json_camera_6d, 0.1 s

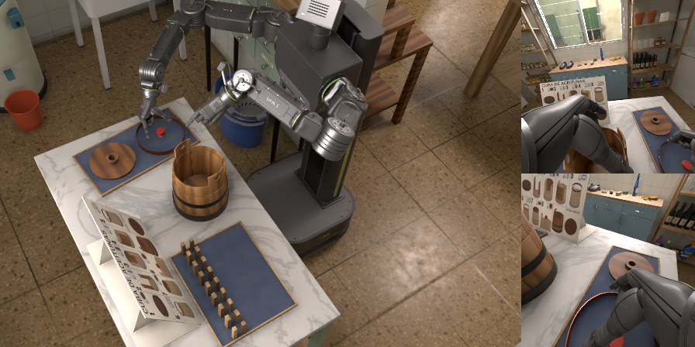R -362 -161 1972, 44 71 55, -77 61 -18, 59, tips 13 -10 103, 13 86 105, 5 37 62, -8 34 55, -18 32 50. L -183 -177 1680, -44 19 88, 63 -63 45, 61, tips 13 10 103, 13 -89 104, 5 -36 63, -9 -34 55, -18 -33 50. Base. Camera 1637, 6 -58 -82
{"right": {"position": [-0.362, -0.161, 1.972], "rotation": [0.468, 0.348, -0.812, -0.769, 0.613, -0.180], "gripper": 0.059, "thumb": [0.013, -0.010, 0.103], "index": [0.013, 0.086, 0.105], "middle": [0.005, 0.037, 0.062], "ring": [-0.008, 0.034, 0.055], "little": [-0.018, 0.032, 0.050]}, "left": {"position": [-0.183, -0.177, 1.680], "rotation": [-0.641, -0.752, -0.156, 0.630, -0.631, 0.453], "gripper": 0.061, "thumb": [0.013, 0.010, 0.103], "index": [0.013, -0.089, 0.104], "middle": [0.005, -0.036, 0.063], "ring": [-0.009, -0.034, 0.055], "little": [-0.018, -0.033, 0.050]}, "base": [0.000, 0.000, 0.000]}

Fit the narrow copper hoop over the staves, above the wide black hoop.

{"right": {"position": [-0.406, -0.192, 2.020], "rotation": [0.566, 0.230, -0.792, -0.710, 0.624, -0.326], "gripper": 0.059, "thumb": [0.013, -0.010, 0.103], "index": [0.013, 0.088, 0.104], "middle": [0.005, 0.037, 0.062], "ring": [-0.008, 0.034, 0.055], "little": [-0.017, 0.032, 0.050]}, "left": {"position": [-0.216, -0.187, 1.742], "rotation": [-0.626, -0.765, -0.151, 0.644, -0.616, 0.455], "gripper": 0.060, "thumb": [0.013, 0.010, 0.103], "index": [0.013, -0.089, 0.104], "middle": [0.005, -0.036, 0.063], "ring": [-0.009, -0.034, 0.055], "little": [-0.017, -0.032, 0.049]}, "base": [0.000, 0.000, 0.000]}
